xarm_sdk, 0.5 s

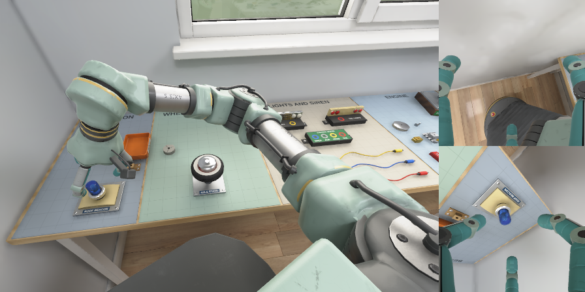R 497 36 153, 28 36 -89, 8 91 40, 80, tips 0 -48 147, 42 24 146, -41 24 147. L 44 385 410, 52 35 -78, 85 -17 49, 142, tips 0 82 147, 71 -41 147, -71 -41 147. Base. Head -33 44. Camera 93 -45 523, 61 -39 -69, -54 -84 0
right.set_servo_cartesian([496.5, 36.5, 152.5, 155.8, 13.2, 169.3])
right.set_gripper_position(476)
right.move_thumb(0.0, -47.9, 146.5)
right.move_index(41.7, 23.5, 146.2)
right.move_middle(-41.3, 24.1, 146.7)
left.set_servo_cartesian([44.2, 384.6, 410.2, 148.0, -22.7, 92.0])
left.set_gripper_position(850)
left.move_thumb(0.0, 82.0, 146.6)
left.move_index(71.1, -41.0, 146.5)
left.move_middle(-71.1, -41.0, 146.5)
base.move(0.0, 0.0, 0.0)
head.move(-32.9, 43.6)

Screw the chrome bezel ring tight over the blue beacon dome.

right.set_servo_cartesian([490.2, 33.4, 158.1, 153.5, 14.5, 170.3])
right.set_gripper_position(478)
right.move_thumb(0.0, -48.4, 146.5)
right.move_index(42.0, 23.6, 146.3)
right.move_middle(-41.8, 24.3, 146.8)
left.set_servo_cartesian([44.4, 384.4, 410.1, 148.0, -22.8, 92.0])
